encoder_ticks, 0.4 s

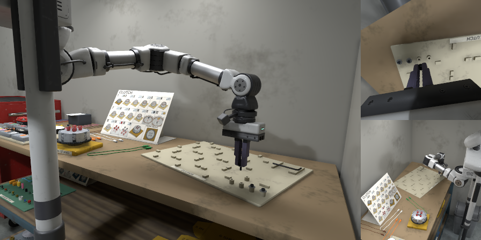R joints 18 101 105 94 80 74 -92, 492 -485 87, 1 -1 -100, 28 96 -1, 8. Torso joints 681. Base. Camera -174 -592 299, 90 42 -14, 43 -90 4
2252,3199,3247,3112,2957,2887,996,8,681,0,0,2048

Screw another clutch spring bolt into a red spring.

2138,3284,3183,3227,2892,2922,800,0,680,0,0,2048
